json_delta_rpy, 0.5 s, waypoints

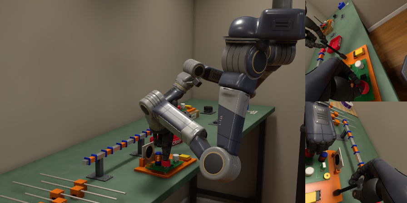R 444 -42 140, 0 0 -100, 70 72 0, 0, tips 6 36 124, 25 54 125, 7 45 68, -10 41 61, -21 40 56. L 368 114 67, 1 -1 -100, -19 98 -1, 0, tips 15 -37 124, 16 -55 126, 7 -44 74, -10 -41 66, -22 -39 60. Base. Camera -262 1385 533, 47 -86 -19, -88 -48 1

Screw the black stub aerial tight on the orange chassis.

{"right": {"position": {"x": 1.4, "y": 0.0, "z": -0.8}, "rotation": {"roll": 0.0, "pitch": 0.1, "yaw": 0.0}, "thumb": {"thumb_x": 16.7, "thumb_y": 12.3, "thumb_z": -2.1}, "index": {"index_x": -5.4, "index_y": -13.3, "index_z": -3.7}, "middle": {"middle_x": 0.0, "middle_y": 0.0, "middle_z": 1.4}, "ring": {"ring_x": 0.0, "ring_y": 0.0, "ring_z": 1.4}, "little": {"little_x": 0.5, "little_y": 0.1, "little_z": 0.4}}, "left": {"position": {"x": 0.7, "y": 0.7, "z": -13.5}, "rotation": {"roll": 0.2, "pitch": 0.4, "yaw": 0.0}, "grip": 0.09, "thumb": {"thumb_x": 1.0, "thumb_y": 6.0, "thumb_z": 1.6}, "index": {"index_x": -2.1, "index_y": -10.8, "index_z": 2.3}, "middle": {"middle_x": -0.1, "middle_y": 0.1, "middle_z": -0.2}, "ring": {"ring_x": 0.0, "ring_y": 0.0, "ring_z": 0.1}, "little": {"little_x": 0.2, "little_y": 0.0, "little_z": 0.1}}, "base": {"forward": 0.1, "left": -0.1, "turn_left": 0.0}}
